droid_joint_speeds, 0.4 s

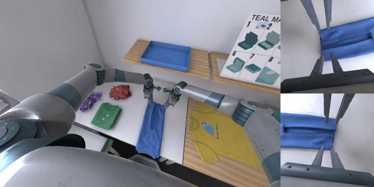R joints 64 19 -95 75 75 -61 -31, 630 -43 831, 0 19 -98, 100 -1 0, 29. L joints 67 24 -100 77 79 -57 -35, 633 86 830, 0 -20 -98, -100 1 0, 29. Torso joints 875. Base. Head 18 52. Camera 129 23 1593, 58 19 -79, 31 -95 0

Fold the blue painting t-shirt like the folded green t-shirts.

[-0.02, -0.16, -0.05, -0.15, -0.07, -0.05, 0.05, 0.77, -0.01, -0.12, -0.06, -0.12, -0.07, -0.07, 0.06, 0.77, 0.000, 0.000, 0.000, 0.000, 0.00, 0.00]
